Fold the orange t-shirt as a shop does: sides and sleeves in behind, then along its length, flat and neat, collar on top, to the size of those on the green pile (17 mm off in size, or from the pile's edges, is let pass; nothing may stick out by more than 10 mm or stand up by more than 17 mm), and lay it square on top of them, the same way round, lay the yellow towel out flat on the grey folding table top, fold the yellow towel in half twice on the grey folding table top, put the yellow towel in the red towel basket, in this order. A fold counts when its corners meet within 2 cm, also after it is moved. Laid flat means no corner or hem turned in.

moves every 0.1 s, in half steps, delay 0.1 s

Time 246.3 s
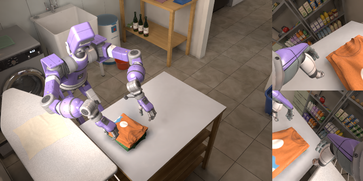C542 R453779468500600500593500462031t515524625i521570625m504570625r488571621e365751504 L505794514500600500424500564052t515486624i521420625m504419625r487419622e489744605

L497528495500490500500
L495528496
L497526495
L497526495
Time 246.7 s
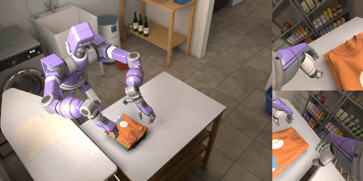C542 R453779468500600500593500462031t515524625i521570625m504570625r488571621e365751504 L504802512500600500418500558052t515486624i521420625m504419625r487419622e487747602

L495526496
L495524496
L495516493
L494506492
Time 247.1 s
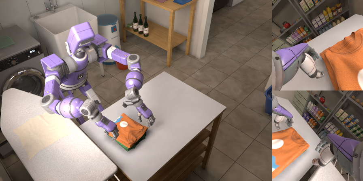C542 R453779468500600500593500462031t515524625i521570625m504570625r488571621e365751504 L503807511500600500419500558052t515486624i521420625m504419625r487419622e486751601

L492500494
L492500494e495492493
L492500491
L492498491
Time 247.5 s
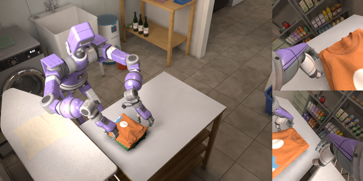C542 R453779468500600500593500462031t515524625i521570625m504570625r488571621e365751504 L501808509500600500419500558052t515486624i521420625m504419625r487419622e485751600

L492500494
L492500494
L494500492
L494500492
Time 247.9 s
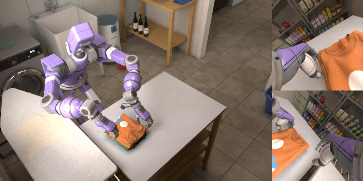C542 R453779468500600500593500462031t515524625i521570625m504570625r488571621e365751504 L499807508500600500419500558052t515486624i521420625m504419625r487419622e484750598

hold
hold
L505500507
L508498512
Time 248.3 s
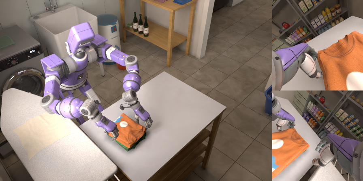C542 R453779468500600500593500462031t515524625i521570625m504570625r488571621e365751504 L499807507500600500419500558052t515486624i521420625m504419625r487419622e483750597

L513496513
L513496513
L511496514
L511494514
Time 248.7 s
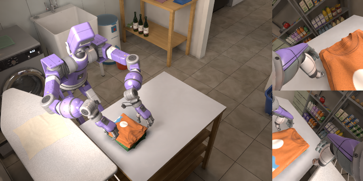C542 R453779468500600500593500462031t515524625i521570625m504570625r488571621e365751504 L501807510500600500419500558052t515486624i521420625m504419625r487419622e485750600

L510480516500510500500
L510462519500520500500
L509454520500524500500
L508454522500524500500
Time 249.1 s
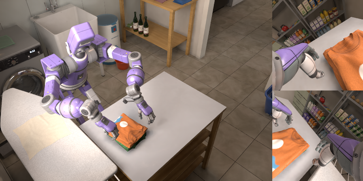C542 R453779468500600500593500462031t515524625i521570625m504570625r488571621e365751504 L504801514500600500425500566052t515486624i521420625m504419625r487419622e489748605

L509454520500524500500e518472535
L509454520500524500500
L511452522500524500500
L511454522502524501500
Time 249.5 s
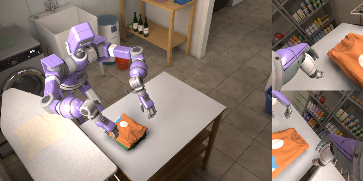C542 R453779468500600500593500462031t515524625i521570625m504570625r488571621e365751504 L506791518501600500438501578052t515486624i521420625m504419625r487419622e493743613

L511454522502524501500
L508458519500522500500
L504472511499514502500
L502492504
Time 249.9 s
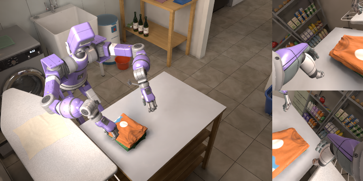C542 R453779468500600500593500462031t515524625i521570625m504570625r488571621e365751504 L507781523500600500452500588052t515486624i521420625m504419625r487419622e495740619

L501500498500502500500
hold
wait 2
Lt505498500i501496500
Lt530483498i502481498m500489501r500495501
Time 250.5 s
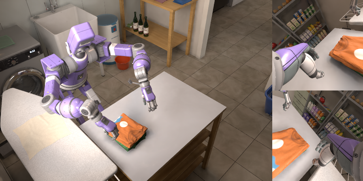C542 R453779468500600500593500462031t515524625i521570625m504570625r488571621e365751504 L508781523500600500453500588052t515486624i521420625m504419625r487419622e496740620

Lt550460486i503459489m500468501r499478500
Lt547440469i504453481m501441486r497457491
Lt518433456i504461476m501447480r496453483
Lt487446463i503478483m501470483r497462478
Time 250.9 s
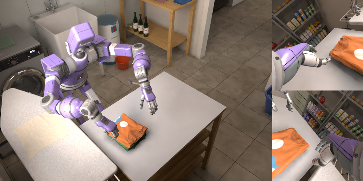C542 R453779468500600500593500462031t515524625i521570625m504570625r488571621e365751504 L508781523500600500453500588053t567449611i524380616m504383625r486395621e496740620

Lt485472480i501489490m500489491
Lt490491494m500492492r499491491
Lt495497499i500499498
L490506502497506500500r500498498
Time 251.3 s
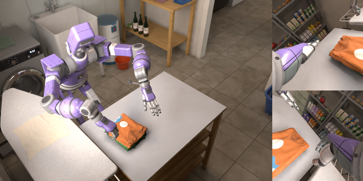C542 R453779468500600500593500462031t515524625i521570625m504570625r488571621e365751504 L508781523500600500453500588029t559398575i527357597m504350606r483357599e496740620

L475514503491516498500
L462518502487524497500
L459520503486528499500t501500500
L458520504484528500500
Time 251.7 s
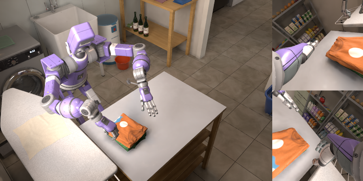C542 R453779468500600500593500462031t515524625i521570625m504570625r488571621e365751504 L503784523501600494463506593029t556396575i527357597m504347602r483355597e497743623

L458520504484528500500t499500500e508516528
L459520503486528499500t497499500e507516523
L459520503486528499500
L461522504487528500500t499499500
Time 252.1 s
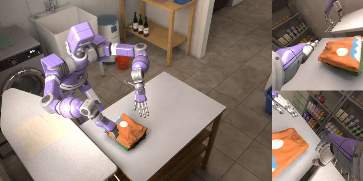C542 R453779468500600500593500462031t515524625i521570625m504570625r488571621e365751504 L494788523500598482483517597030t556396575i527357597m504347602r483355597e499747630

L461518504486528499500t501500500
L459522503486528499500
L460522501486526499500t499500500
L459522503484528500500t500500499
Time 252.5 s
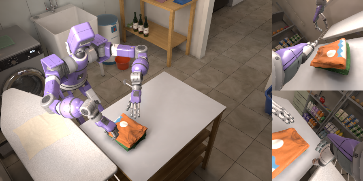C542 R453779468500600500593500462031t515524625i521570625m504570625r488571621e365751504 L485792524496596473505528596029t556396574i527357597m504347602r483355597e500753633

L459522503484528500500t501500500
L463522498487526500500t501500500
L469524487490522502500
L473526483492518504500
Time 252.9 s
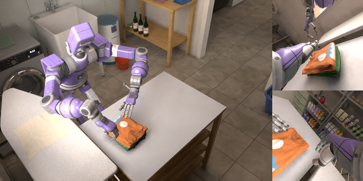C542 R453779468500600500593500462031t515524625i521570625m504570625r488571621e365751504 L476797523490593463524538589029t556396574i527357597m504347602r483355597e500759635

L474526481493518505500t501500500
L474526481493518505500
L472528480492518504500t499500500
L472528480492518504500t497499500
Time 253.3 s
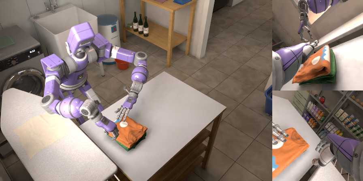C542 R453779468500600500593500462031t515524625i521570625m504570625r488571621e365751504 L469802519482590460535544583030t557396574i527357597m504347602r483355597e498767631

L472526480492518504500t496499500
L471526482492518504500t499500500
L474526481493518502500e477534474
L472528480493518502500e476532470
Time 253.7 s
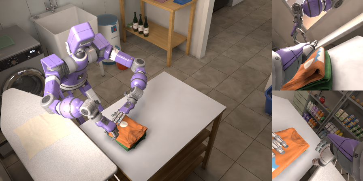C542 R453779468500600500593500462031t515524625i521570625m504570625r488571621e365751504 L463808515473587458544550575029t554396574i527357597m504347602r483355597e493777625

L472526480492518504500e473534467
L479524485495514503500
L491520492
L498518499
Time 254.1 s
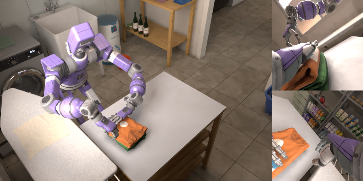C542 R453779468500600500593500462031t515524625i521570625m504570625r488571621e365751504 L457814511466584458552554566029t555396574i527357597m504347602r483355597e488784618

L500516500
L500516500
L500516500
L500516500
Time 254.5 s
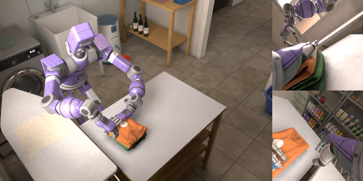C542 R453779468500600500593500462031t515524625i521570625m504570625r488571621e365751504 L457817511466584458552554565029t555396574i527357597m504347602r483355597e486786618

L500516500
L500516500
L500516500
L499514502
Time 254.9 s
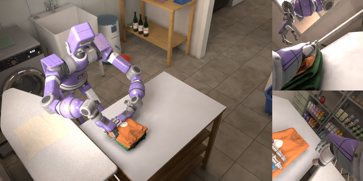C542 R453779468500600500593500462031t515524625i521570625m504570625r488571621e365751504 L457821511466584458553554565029t555396574i527357597m504347602r483355597e485788618

L497508503
L496508505
L493506505
L492506506
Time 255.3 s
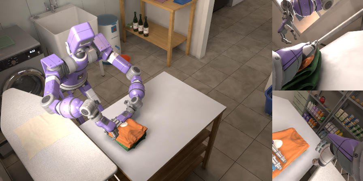C542 R453779468500600500593500462031t515524625i521570625m504570625r488571621e365751504 L456822511466584458553554566029t555396574i527357596m504347602r483355597e485788618

L492506506
L492506506
L492506506
Lt501500500
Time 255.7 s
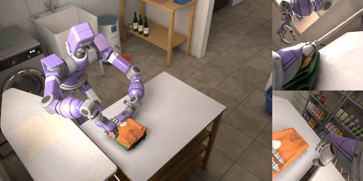C542 R453779468500600500593500462031t515524625i521570625m504570625r488571621e365751504 L455822512466584458553554566030t555396574i527357596m504347602r483355597e485789619

L497504503
Lt500500501
Lt499500500
Lt498500500
hold
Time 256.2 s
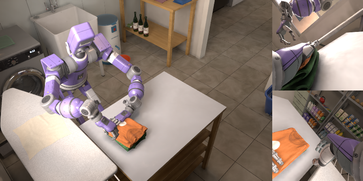C542 R453779468500600500593500462031t515524625i521570625m504570625r488571621e365751504 L454822513466584458553554566030t556396575i527357596m504347602r483355597e485789620

hold
Lt499500500
Lt498499500
Lt497499500
Lt497499500
hold
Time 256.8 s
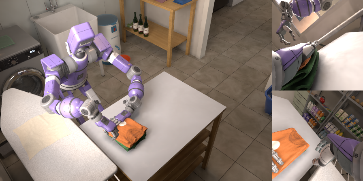C542 R453779468500600500593500462031t515524625i521570625m504570625r488571621e365751504 L454822513466584458553554566029t552395574i527357596m504347602r483355597e485789620

hold
hold
hold
hold
hold
hold
hold
Lt499499499
hold
hold
Lt501500500
hold
hold
Lt501501501
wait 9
Lt500500499
hold
Lt499499500
Lt498499500
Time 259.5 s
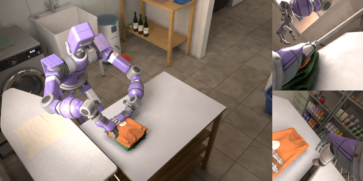C542 R453779468500600500593500462031t515524625i521570625m504570625r488571621e365751504 L454822513466584458553554566028t551395574i527357596m504347602r483355597e485789620

Lt499500500
Lt501500500
Lt501500500
Lt501500500
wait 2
L500506500
L500508500t500501500
L499510502
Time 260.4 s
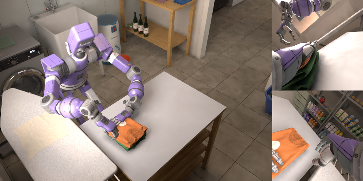C542 R453779468500600500593500462031t515524625i521570625m504570625r488571621e365751504 L454822513466584458553554566028t552395574i527357596m504347602r483355597e485789620

L499510502
hold
hold
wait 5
L499500502
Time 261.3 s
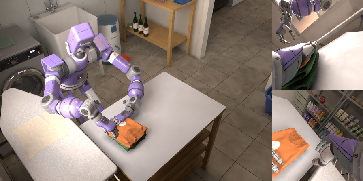C542 R453779468500600500593500462031t515524625i521570625m504570625r488571621e365751504 L454822513466585459553553566029t552396574i527357596m504347602r483355597e485789620

L499492502
L500486500e505492504
L500482500e507488504
L500480500t502500500
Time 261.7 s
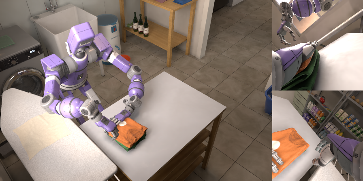C542 R453779468500600500593500462031t515524625i521570625m504570625r488571621e365751504 L454820513466584458553554566029t552396574i527357596m504347602r483355597e486788620

L500482500t503500500
L500480500t503500500
L500480500
L500480500
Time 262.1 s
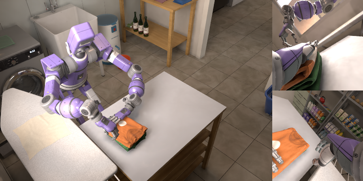C542 R453779468500600500593500462031t515524625i521570625m504570625r488571621e365751504 L454816513466584458553554566029t555396574i527357596m504347602r483355597e487786620

L502482501
L513478506501492498500t501500500
L525474513505484497500
L530470517508482496500t499500500
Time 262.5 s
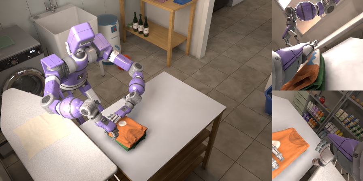C542 R453779468500600500593500462031t515524625i521570625m504570625r488571621e365751504 L456812514468585457550553568029t556396574i527357596m504347602r483355597e489783622

L532472518508482496500t497499500e528452526
L530474517508482496500e525450523
L531472515508482496500t499500500e522450523
L531472515507482498500t501501500e518454520
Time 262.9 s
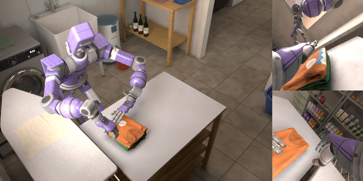C542 R453779468500600500593500462031t515524625i521570625m504570625r488571621e365751504 L463805517477588459541547578029t554395574i527357596m504347602r483355597e495773627

L531472515508482496500e516452521
L531472515508482496500e513452519
L531472515507482495500e512452520
L530472517507482495500
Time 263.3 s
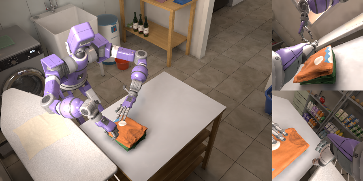C542 R453779468500600500593500462031t515524625i521570625m504570625r488571621e365751504 L471799521485591461531542585030t555396574i527357596m504347602r483355597e499763632

L531474515508482496500
L532476508511480499500
L534480502514476501500
L535480498514474501500
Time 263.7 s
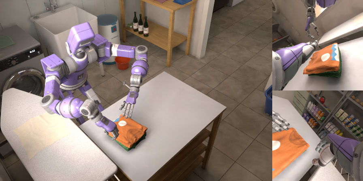C542 R453779468500600500593500462031t515524625i521570625m504570625r488571621e365751504 L478794524492594466519535592030t555396574i527357596m504347602r483355597e500755635

L535480498514474501500
L534480499514474501500
L534482499516474500500
L534482499516474500500
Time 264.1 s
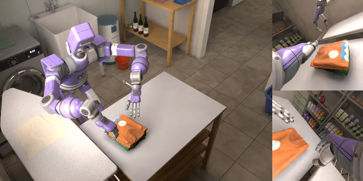C542 R453779468500600500593500462031t515524625i521570625m504570625r488571621e365751504 L486790524497597476499524597030t555396574i527357596m504347602r483355597e500749633

L535482498514476501500e494468482
L535480498514476501500e494472479
L535482498514474501500e492472478
L535484498516474500500e492480475
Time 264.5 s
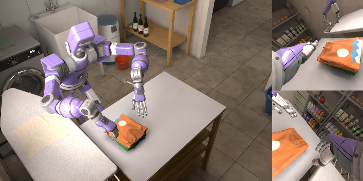C542 R453779468500600500593500462031t515524625i521570625m504570625r488571621e365751504 L494786524499599486480513597030t555396574i527357596m504347602r483355597e499743629

R501496498 L535476498514474499500e492474472
L534486499514474501500
L534478497513476500500
L518492500510486500500
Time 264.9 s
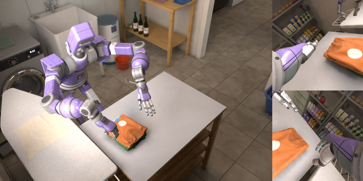C542 R453779468500600500593500462031t515524625i521570625m504570625r488571621e365751504 L502782524500600497461503592030t555396574i527357596m504347602r483355597e497738624

L506496499
hold
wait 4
L501500498
L501502498
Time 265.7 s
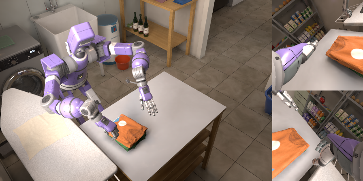C542 R453779468500600500593500462031t515524625i521570625m504570625r488571621e365751504 L503781524500600500457500591030t555396574i527357596m504347602r483355597e496737621

hold
L500500500
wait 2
Lt511507505i499505506m500502503r500501501
Lt523532521i497514515m500512511r501506506
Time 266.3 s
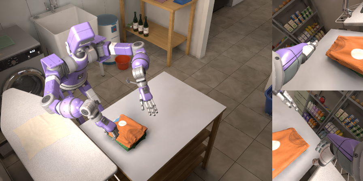C542 R453779468500600500593500462031t515524625i521570625m504570625r488571621e365751504 L503781524500600500458500591030t555396574i527357596m504347602r483355597e496737621

Lt514562539i496528523m500529520r502515513
Lt479584545i496529520m500534518r504529520
Lt441584529i497519511m500532511
Lt451554511i499511505r502516508
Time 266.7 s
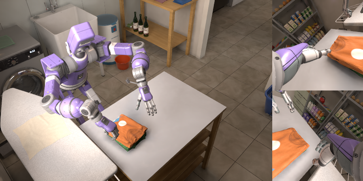C542 R453779468500600500593500462031t515524625i521570625m504570625r488571621e365751504 L503781524500600500458500591063t571456613i523383619m504374622r485372612e496737621

Lt469527498r501511504
Lt488510497i500503501
hold
B499502500
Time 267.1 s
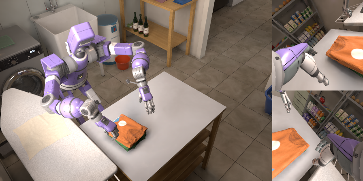C542 R453779468500600500593500462031t515524625i521570625m504570625r488571621e365751504 L503781524500600500458500591096t518511624i521394624m505393626r487392621e496737621

B496507500
B493512500
B490517500
B488521500
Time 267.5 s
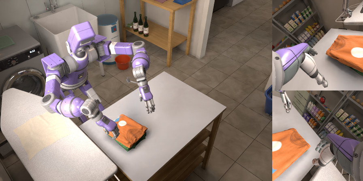C542 R454779470500600500593500462031t515524625i521570625m504570625r488571621e366751507 L504781526500600500458500591096t516512623i521397625m505393626r487393621e497737624

B485525500
B484528500
B482531500
B480534500
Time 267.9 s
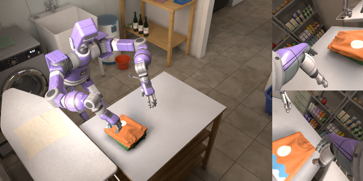C542 R458779482500600500593500462031t515524625i521570625m504570625r488571621e369751518 L508781538500600500458500591096t516512623i521397625m505393626r487393621e500737636

B479536500
B479536499
B478536499
B478536500
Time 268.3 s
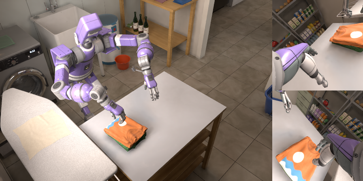C542 R463779499500600500593500462031t515524625i521570625m504570625r488571621e374751536 L513781556500600500458500591096t516512623i521397625m504393626r487393621e505737653

B479536500
B481534500
B481533500
B483529500
